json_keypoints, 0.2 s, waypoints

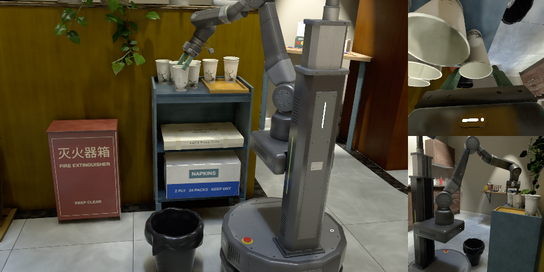R 498 388 895, -8 56 -83, -99 -14 0, 75. Base. Camera -1381 715 1229, 91 -22 -35, -22 -97 3
{"arm": {"points": [507.6, 320.8, 994.1, 545.1, 394.3, 894.8, 451.0, 381.0, 895.0]}, "base": [0.0, 0.0, 0.000]}

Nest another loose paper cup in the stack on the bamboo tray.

{"arm": {"points": [507.1, 321.2, 1011.0, 544.4, 394.6, 911.8, 451.0, 381.5, 911.7]}, "base": [0.2, -0.2, 0.000]}
